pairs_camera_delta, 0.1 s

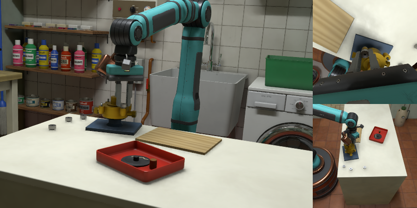R -107 -5 1214, -6 98 21, -94 2 -35, 22. Camera 351, 6 -98 -21

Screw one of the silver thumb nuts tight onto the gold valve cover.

position x=+0 y=+0 z=+0 rotation rx=+0.0 ry=+1.0 rz=+0.2 grip=+13
